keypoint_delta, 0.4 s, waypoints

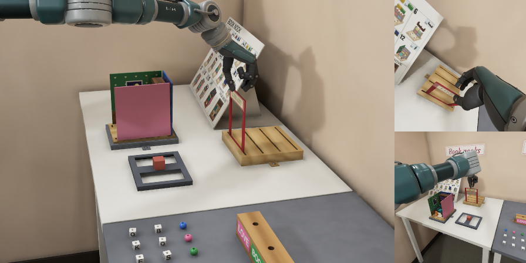R 118 464 1375, 1 100 0, 97 -1 25, 18, tips 15 30 124, 24 63 125, 6 63 125, -10 40 66, -21 39 59. Base. Camera 1462, 0 40 92, 100 -1 0

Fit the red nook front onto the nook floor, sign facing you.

R497528500505499502496499500t500501500i500499500r500500500l500500499 B500500500
